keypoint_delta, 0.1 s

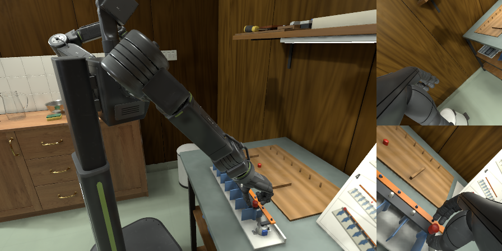R 177 435 495, 0 100 1, 98 0 20, 25, tips 13 20 104, 19 58 105, 5 58 105, -8 34 56, -18 33 50. L -298 78 1290, 0 100 -1, -99 0 -17, 81, tips 13 10 103, 18 -89 104, 3 -90 105, -11 -90 102, -24 -88 86. Camera 1310, -1 36 93, 100 4 0

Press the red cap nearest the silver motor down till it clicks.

R500503500504499501495499499t500500500i500500500m500500500l501500499 L500500500500500500500500500t500500500
